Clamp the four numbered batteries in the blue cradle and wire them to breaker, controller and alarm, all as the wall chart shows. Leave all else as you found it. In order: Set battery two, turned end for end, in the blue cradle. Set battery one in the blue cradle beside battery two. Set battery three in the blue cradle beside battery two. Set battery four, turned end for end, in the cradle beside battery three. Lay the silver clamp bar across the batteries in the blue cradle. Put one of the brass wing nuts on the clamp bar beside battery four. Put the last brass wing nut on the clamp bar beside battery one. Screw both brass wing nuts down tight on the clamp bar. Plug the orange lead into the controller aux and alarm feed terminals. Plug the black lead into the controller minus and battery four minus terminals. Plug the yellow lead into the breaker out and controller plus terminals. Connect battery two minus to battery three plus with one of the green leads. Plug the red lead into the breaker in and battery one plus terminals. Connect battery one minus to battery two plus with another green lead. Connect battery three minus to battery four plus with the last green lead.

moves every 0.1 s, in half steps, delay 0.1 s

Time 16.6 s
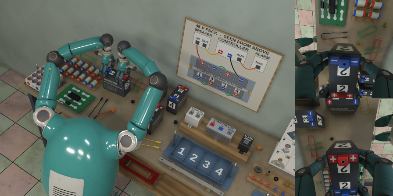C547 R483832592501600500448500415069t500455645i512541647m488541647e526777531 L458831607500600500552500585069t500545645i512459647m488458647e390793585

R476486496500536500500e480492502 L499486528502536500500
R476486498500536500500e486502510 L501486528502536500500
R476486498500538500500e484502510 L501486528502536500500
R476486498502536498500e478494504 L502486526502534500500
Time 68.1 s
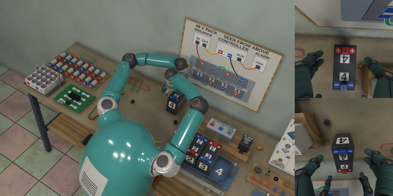C547 R560864592516596524416501555103t500440645i512559647m488559647e579795509 L575862615516596524584500446103t500561645i512441647m488441646e490810608

R506506506500500500500
hold
hold
hold
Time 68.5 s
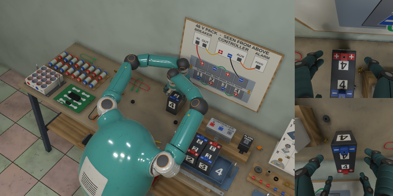C547 R562865594516596524416500555103t500440645i512559647m488559647e579798511 L577863617516596525584500446103t500561645i512441647m488441646e493812607

hold
L500500500
hold
R500502500t500506500i500496500m500496500 L500504500t500494500i500504500m500505500
R498518502t500507500i500495500m500495500 L500518498t500493500
R498534504m500495500 L500534498i500505500m500505500
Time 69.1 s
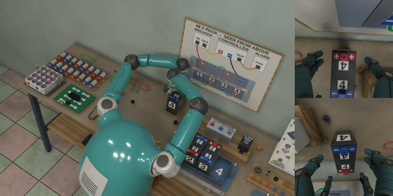C547 R562866594516596524416500555101t500441645i512559647m488559646e579798511 L577864618516596525584500446101t500560645i512441647m488441646e493812608

R500536504t500502500i500495500m500495500 L500536500i500505500m500505500
R502528502i500495500m500495500 L500528500i500505500m500506500
R500522500t500501500i500495500m500495500 L500522498t500499500i500505500
R498520500t500502500i500495500m500494500 L500518498t500498500i500505500m500506500
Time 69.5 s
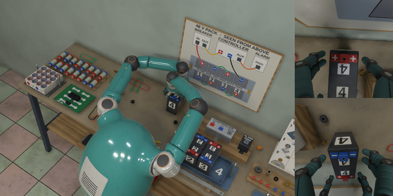C547 R562872594516596524416500555090t500446645i512552647m488553646e579802512 L577871617516596525584500446089t500554645i512447647m488448646e493815608

R500512500t500503500i500495500m500494500 L500512500t500497500i500505500m500505500
R500504500t500504500i500495500m500495500 L500506502t500496500i500505500m500505500
R500502500t500504500i500495500m500495500 Lt500496500i500505500m500505500
Rt500504500i500495500m500495500 Lt500496500i500505500m500505500
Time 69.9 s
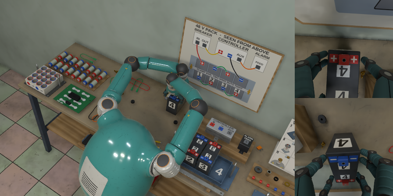C547 R562875594516596524416500555081t500449645i512547647m488546646e580803513 L577873617516596525584500446081t500551645i512453647m488454646e493817609

Rt500504500i500495500m500495500 Lt500496500i500505500m500501500
Rt500504500i500495500m500499500 Lt500496500i500501500
Rt500499500i500499500 Lt500496500i500499500
Rt500516499i500488499m500487499 Lt500493500i500506500m500507500
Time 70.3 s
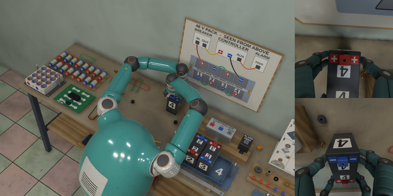C547 R562875594516596524416500555074t500452645i512543647m488543646e580803513 L577873617516596525584500446074t500547645i512456647m488455646e493817609

Rt500533494i500475496m500474496 Lt500476497i500521498m500520498
Rt500545487i500465492m500464492 Lt500461490i500533493m500533494
Lt500457487i500536491m500536492
Rt500545485i500463490m500463490 Lt500455485i500538490m500537490
Rt500545486
hold
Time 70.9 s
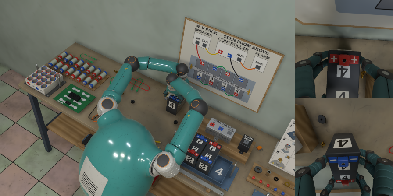C547 R562875594516596524416500555069t500455645i512541647m488542646e580803513 L577873617516596525584500446069t500544645i512458647m488458646e493817609

Lt500456486
hold
L500500498
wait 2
R500494500 L500494498
R500490498 L500490498
R498484496 L498484494
R494478492 L496478490500502498500
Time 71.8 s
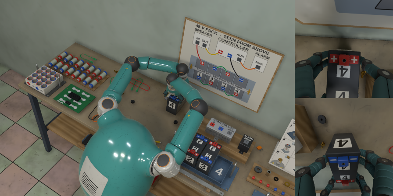C547 R562875594515596524416500554069t500456645i512542647m488542646e580803513 L577873617515596525584500446069t500544645i512458647m488458646e493817609

R492474486 L494472486
R492468486 L492468484500500498500
R494472490 L494470488
R494470492
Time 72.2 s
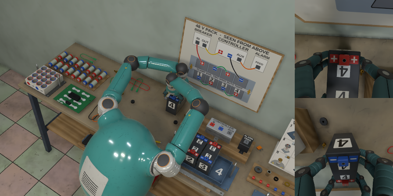C547 R561873593516596524416500555069t500455645i512541647m488542646e580801511 L576871616516596524584500446069t500544645i512458647m488458647e492816609

L496474494
hold
R498486496
hold
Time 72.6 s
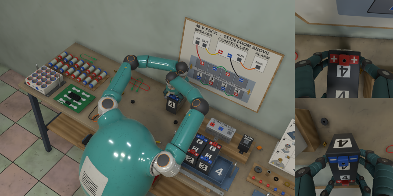C547 R561871592516596524416500555069t500455645i512541647m488542646e580800511 L576869615516596524584499446069t500544645i512458647m488458647e492814609

hold
R496466494 L498466494
R496442494 L496440492
R494414492 L496412492
